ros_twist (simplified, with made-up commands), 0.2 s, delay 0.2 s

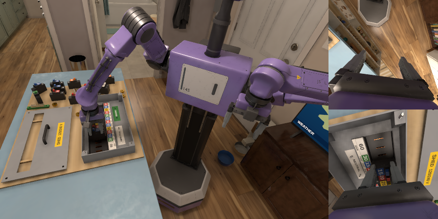R 418 -378 905, 0 0 -100, 70 -71 0, 39. L 300 197 1135, 0 0 -100, 0 100 0, 94. Base. Camera 806 108 1562, -70 -28 -66, -44 89 9

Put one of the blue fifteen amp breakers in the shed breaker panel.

right_twist: {linear: {x: -0.001, y: 0.005, z: -0.025}, angular: {x: 0.00, y: 0.00, z: 0.00}}
right_gripper: {position: 0.029}
left_twist: {linear: {x: 0.000, y: 0.000, z: 0.000}, angular: {x: 0.00, y: 0.00, z: 0.00}}
left_gripper: {position: 0.094}
cmd_vel: {linear: {x: 0.000, y: 0.000}, angular: {z: 0.00}}
